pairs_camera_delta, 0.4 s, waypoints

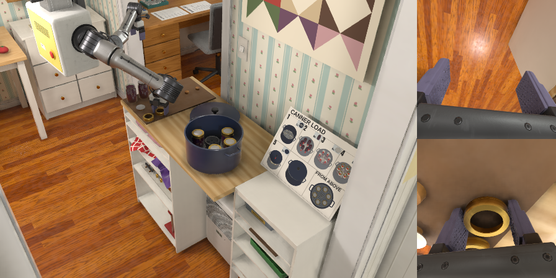R -260 -154 2182, 0 79 61, 94 21 -27, 57. L -451 -661 2566, 0 79 62, 66 46 -60, 94. Base. Camera 2083, 0 -79 -62

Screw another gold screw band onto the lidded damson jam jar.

R: position x=-2 y=-14 z=-5 rotation rx=+0.0 ry=-1.6 rz=-1.3 grip=-10 | L: position x=+0 y=+0 z=+0 | base forward=+0 left=+0 turn_left=+0.0
